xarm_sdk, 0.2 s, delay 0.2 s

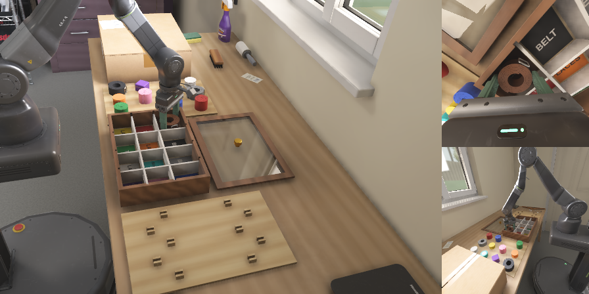R 534 64 58, 0 0 -100, -68 -73 0, 71. Base. Camera 290 -1059 853, 29 73 -62, 95 -31 8
arm.set_servo_cartesian([533.9, 64.2, 58.0, 179.8, -0.1, -43.0])
arm.set_gripper_position(547)
base.move(0.0, 0.0, 0.0)

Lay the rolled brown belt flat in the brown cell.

arm.set_servo_cartesian([533.0, 63.7, 42.3, 179.9, -0.1, -43.0])
arm.set_gripper_position(503)
base.move(-0.2, -0.2, 0.0)
